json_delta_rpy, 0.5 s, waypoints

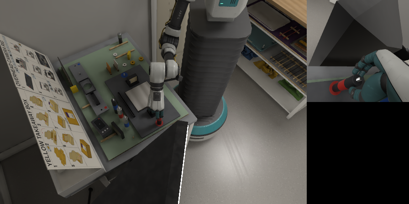R 503 -308 946, 0 0 -100, 100 2 0, 25, tips 14 27 124, 24 67 125, 6 67 125, -10 40 58, -22 41 53. Base. Camera 1063 -298 1948, -52 -4 -85, -6 100 -1

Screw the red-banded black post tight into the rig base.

{"arm": {"position": {"x": 0.3, "y": -0.1, "z": 0.2}, "rotation": {"roll": 0.2, "pitch": -0.2, "yaw": 65.4}, "grip": 0.26, "thumb": {"thumb_x": 0.9, "thumb_y": 1.6, "thumb_z": 0.2}, "index": {"index_x": 0.0, "index_y": -1.4, "index_z": 0.1}, "middle": {"middle_x": -0.1, "middle_y": 0.5, "middle_z": 0.0}, "ring": {"ring_x": 0.1, "ring_y": 0.1, "ring_z": 7.4}, "little": {"little_x": 0.6, "little_y": -1.7, "little_z": 6.3}}, "base": {"forward": 0.0, "left": 0.2, "turn_left": 0.0}}
